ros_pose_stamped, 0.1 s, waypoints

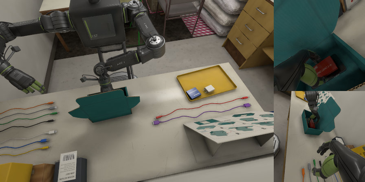R 389 -374 171, 0 0 -100, 60 80 -1, 49, tips 15 15 125, 24 79 125, 6 79 126, -10 40 66, -22 39 59. L 494 -28 41, 0 0 -100, -100 -5 0, 45, tips 16 -17 124, 24 -76 126, 6 -76 125, -10 -43 56, -22 -42 51. Base. Camera 870 105 755, -52 5 -85, 17 98 -5
right_pose: {position: {x: 0.3892, y: -0.3736, z: 0.1706}, orientation: {x: -0.318, y: -0.948, z: 0.002, w: 0.001}}
right_gripper: {position: 0.0494}
right_thumb: {thumb_x: 0.0148, thumb_y: 0.0146, thumb_z: 0.1246}
right_index: {index_x: 0.0236, index_y: 0.0787, index_z: 0.1252}
right_middle: {middle_x: 0.0061, middle_y: 0.0793, middle_z: 0.1256}
right_ring: {ring_x: -0.0102, ring_y: 0.0402, ring_z: 0.0658}
right_little: {little_x: -0.0215, little_y: 0.0392, little_z: 0.0594}
left_pose: {position: {x: 0.4936, y: -0.0275, z: 0.0410}, orientation: {x: -0.723, y: 0.691, z: 0.001, w: 0.001}}
left_gripper: {position: 0.0446}
left_thumb: {thumb_x: 0.0158, thumb_y: -0.0165, thumb_z: 0.1244}
left_index: {index_x: 0.0239, index_y: -0.0762, index_z: 0.1258}
left_middle: {middle_x: 0.0059, middle_y: -0.0760, middle_z: 0.1252}
left_ring: {ring_x: -0.0099, ring_y: -0.0430, ring_z: 0.0558}
left_little: {little_x: -0.0219, little_y: -0.0418, little_z: 0.0511}
base: {forward: 0.0000, left: 0.0000, turn_left: 0.000}

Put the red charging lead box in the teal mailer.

right_pose: {position: {x: 0.3891, y: -0.3740, z: 0.1706}, orientation: {x: -0.318, y: -0.948, z: 0.002, w: 0.001}}
right_gripper: {position: 0.0500}
right_thumb: {thumb_x: 0.0151, thumb_y: 0.0143, thumb_z: 0.1242}
right_index: {index_x: 0.0235, index_y: 0.0788, index_z: 0.1252}
right_middle: {middle_x: 0.0062, middle_y: 0.0798, middle_z: 0.1256}
right_ring: {ring_x: -0.0103, ring_y: 0.0402, ring_z: 0.0657}
right_little: {little_x: -0.0215, little_y: 0.0387, little_z: 0.0589}
left_pose: {position: {x: 0.4932, y: -0.0274, z: 0.0289}, orientation: {x: -0.724, y: 0.690, z: 0.000, w: -0.001}}
left_gripper: {position: 0.0306}
left_thumb: {thumb_x: 0.0164, thumb_y: -0.0347, thumb_z: 0.1214}
left_index: {index_x: 0.0224, index_y: -0.0670, index_z: 0.1243}
left_middle: {middle_x: 0.0060, middle_y: -0.0676, middle_z: 0.1232}
left_ring: {ring_x: -0.0100, ring_y: -0.0432, ring_z: 0.0556}
left_little: {little_x: -0.0214, little_y: -0.0414, little_z: 0.0511}
base: {forward: 0.0005, left: 0.0000, turn_left: 0.000}
